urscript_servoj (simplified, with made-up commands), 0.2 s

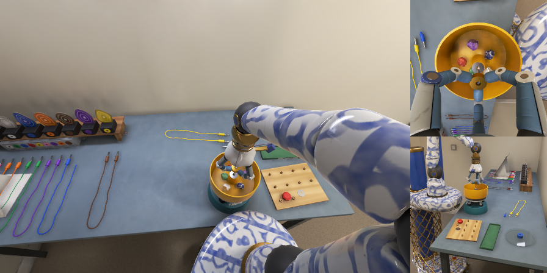R joints -39 -3 -5 130 0 53 -141, 304 166 217, 0 0 -100, -100 8 0, 25, tips 0 -21 132, 18 9 132, -17 10 131. Torso joints 586. Base. Head 19 52. Camera 11 175 753, 58 20 -79, 32 -95 0
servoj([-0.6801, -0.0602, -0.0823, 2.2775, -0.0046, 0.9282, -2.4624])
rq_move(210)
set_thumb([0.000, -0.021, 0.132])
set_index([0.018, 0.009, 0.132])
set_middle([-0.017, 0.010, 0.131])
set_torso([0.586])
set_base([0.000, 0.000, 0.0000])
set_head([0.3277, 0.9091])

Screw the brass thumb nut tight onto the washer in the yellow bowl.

servoj([-0.6783, -0.0312, -0.0817, 2.3057, -0.0016, 0.8696, -2.4651])
rq_move(236)
set_thumb([0.000, -0.016, 0.129])
set_index([0.010, 0.005, 0.127])
set_middle([-0.011, 0.005, 0.127])
